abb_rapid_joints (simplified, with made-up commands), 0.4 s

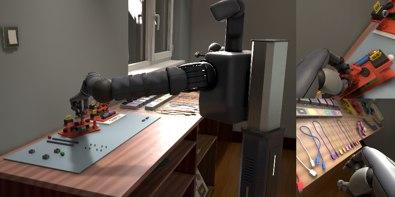R joints 64 66 -45 93 47 -92 49, 572 -499 210, -4 -8 -100, 81 -59 1, 13, tips 15 27 124, 15 66 126, 7 44 74, -10 40 66, -22 39 60. L joints 74 54 -77 84 56 -59 42, 666 345 100, 2 2 -100, -99 -11 -3, 4, tips 16 -37 123, 24 -56 125, 6 -55 125, -10 -43 56, -22 -42 51. Torso joints 610. Base. Camera -818 1216 551, 73 -65 -21, -66 -75 2
T_ROB_R: MoveAbsJ [63.9,66.0,-45.1,93.1,46.6,-91.6,48.6], v10, fine, tool0;
T_ROB_R: g_MoveTo 12.5;
T_ROB_R: Set_thumb [14.8,27.4,124.5];
T_ROB_R: Set_index [15.1,66.2,125.8];
T_ROB_R: Set_middle [6.6,43.6,73.9];
T_ROB_R: Set_ring [-10.1,40.3,65.8];
T_ROB_R: Set_little [-21.5,38.7,59.8];
T_ROB_L: MoveAbsJ [74.4,53.6,-76.8,83.6,55.5,-59.4,42.3], v10, fine, tool0;
T_ROB_L: g_MoveTo 3.7;
T_ROB_L: Set_thumb [15.6,-36.8,123.5];
T_ROB_L: Set_index [24.0,-55.6,125.0];
T_ROB_L: Set_middle [6.5,-55.4,125.4];
T_ROB_L: Set_ring [-10.4,-43.2,55.6];
T_ROB_L: Set_little [-22.0,-41.7,51.1];
Set_torso [609.5];
Set_base [0.0,0.0,0.0];

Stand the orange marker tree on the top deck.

T_ROB_R: MoveAbsJ [63.9,65.9,-45.2,93.1,46.5,-91.7,48.7], v10, fine, tool0;
T_ROB_R: g_MoveTo 12.0;
T_ROB_R: Set_thumb [14.7,27.2,124.4];
T_ROB_R: Set_index [15.1,66.4,125.8];
T_ROB_R: Set_middle [6.5,43.5,73.8];
T_ROB_R: Set_ring [-10.2,40.3,65.8];
T_ROB_R: Set_little [-21.3,38.6,59.8];
T_ROB_L: MoveAbsJ [73.9,55.1,-76.5,82.9,56.6,-58.5,40.3], v50, fine, tool0;
T_ROB_L: g_MoveTo 0.0;
T_ROB_L: Set_thumb [16.8,-59.3,114.2];
T_ROB_L: Set_index [21.6,-45.6,120.9];
T_ROB_L: Set_middle [5.3,-43.0,119.0];
T_ROB_L: Set_ring [-10.2,-42.7,55.7];
T_ROB_L: Set_little [-21.4,-41.2,51.9];
